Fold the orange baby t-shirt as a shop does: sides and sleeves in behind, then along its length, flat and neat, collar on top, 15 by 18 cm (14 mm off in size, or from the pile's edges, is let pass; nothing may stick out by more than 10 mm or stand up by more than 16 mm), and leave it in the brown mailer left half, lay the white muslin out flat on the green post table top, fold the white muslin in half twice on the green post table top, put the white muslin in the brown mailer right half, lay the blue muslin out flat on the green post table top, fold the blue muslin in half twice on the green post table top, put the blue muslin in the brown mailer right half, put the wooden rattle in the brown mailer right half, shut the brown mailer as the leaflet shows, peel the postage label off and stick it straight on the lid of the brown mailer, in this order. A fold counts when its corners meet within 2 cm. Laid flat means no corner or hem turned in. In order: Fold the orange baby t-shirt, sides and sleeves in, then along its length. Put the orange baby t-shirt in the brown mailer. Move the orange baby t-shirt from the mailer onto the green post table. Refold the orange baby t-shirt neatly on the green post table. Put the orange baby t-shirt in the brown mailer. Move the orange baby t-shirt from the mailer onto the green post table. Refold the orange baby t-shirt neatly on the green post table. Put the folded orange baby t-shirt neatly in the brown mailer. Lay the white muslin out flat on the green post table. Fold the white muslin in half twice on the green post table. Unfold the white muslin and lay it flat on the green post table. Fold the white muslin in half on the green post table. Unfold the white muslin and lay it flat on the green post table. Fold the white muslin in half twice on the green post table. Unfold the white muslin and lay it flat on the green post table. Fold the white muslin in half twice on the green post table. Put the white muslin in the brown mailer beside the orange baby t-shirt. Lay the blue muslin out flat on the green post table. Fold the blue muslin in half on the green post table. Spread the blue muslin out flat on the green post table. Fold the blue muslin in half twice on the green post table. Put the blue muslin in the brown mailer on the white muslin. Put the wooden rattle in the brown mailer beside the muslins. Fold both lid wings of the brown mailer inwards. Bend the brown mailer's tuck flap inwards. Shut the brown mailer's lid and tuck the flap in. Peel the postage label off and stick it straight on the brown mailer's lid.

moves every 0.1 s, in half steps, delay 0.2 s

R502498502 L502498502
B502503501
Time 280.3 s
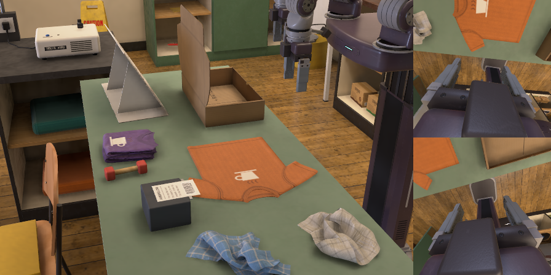C528 R566633667499600500480500598094e602524698 L565637589499600500480500598094e609530610

B507511502
B514522505
B521532507
B526540509
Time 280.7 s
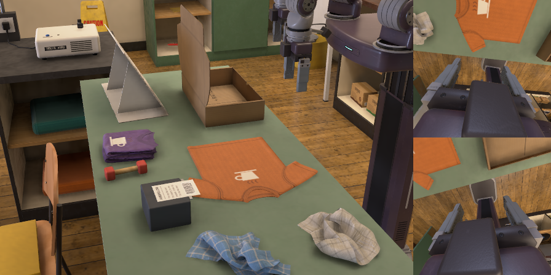C528 R565633663499600499479501598094e600524692 L564636584499600499479501598094e607530604

B530546510
B533550511
B534551511
B532550511
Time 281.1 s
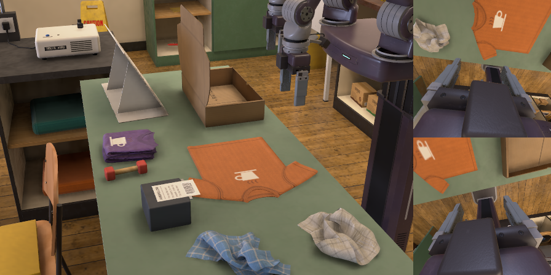C528 R556633636500600500476500597094e591524668 L558637558500600500476500597094e601530581

B530547510
B526541509
B521533508
B515523505
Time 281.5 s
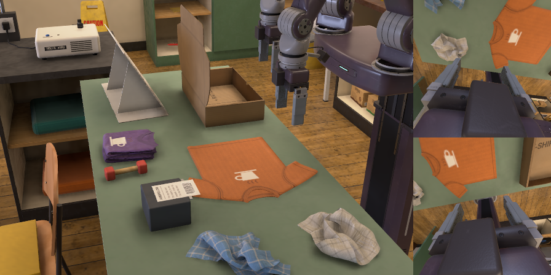C528 R548633609500600500473500596094e582524644 L553637531500600500473500596094e595530557

B508512502
hold
hold
hold
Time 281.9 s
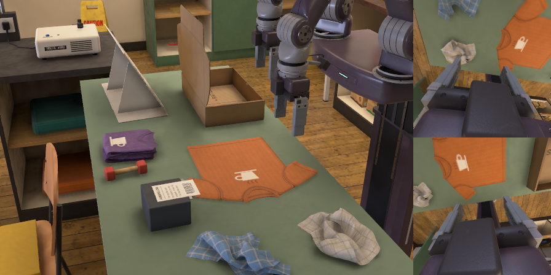C528 R546633602500600500472500596094e580524636 L551637524500600500472500596094e594530549

hold
hold
R500500498
hold
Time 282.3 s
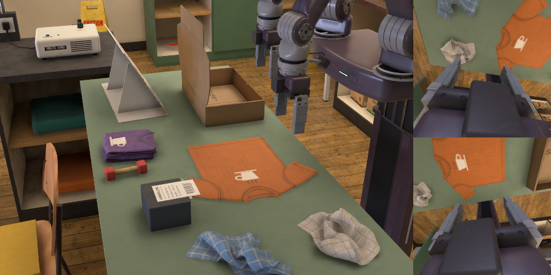C528 R546633602500600500472500596094e580524636 L552637524500600500472500596094e593530549

hold
R497506507500506500500 L498504509500506500500
R487514507500514500495 L492512510500514500495
R479520508500522500500 L486518511500520500500
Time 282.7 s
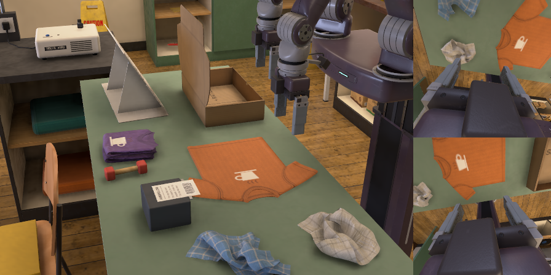C528 R546633603500600500474500597094e579525636 L551637525500600500474500597094e593531549

R478524510500526500496 L482520514500526500496
R474526513500530500500 L479522518500530500500
R472528513498532502496 L479524518500532502496
R472530515498534502500 L479526520500534502500
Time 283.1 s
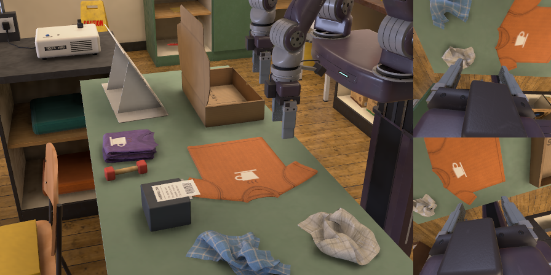C528 R540639604500600500493500600085e574528634 L547642527500600500493500600085e588534549

R472528513500534502496 L477524519498534500496
R470528514500534500500 L477524519498534500500
R470530514500534500496 L477524519500534502496
R472530513500534502500 L477526519500534502500
